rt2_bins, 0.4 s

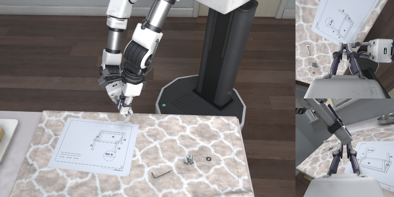R 663 144 856, 37 93 0, 89 -36 -30, 10. L 677 148 885, 27 -11 -96, -38 -93 0, 10. Camera 1017 666 1598, -44 -51 -74, -74 67 -2

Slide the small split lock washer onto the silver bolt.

0 128 128 128 128 128 128 254 128 128 128 128 128 128 201
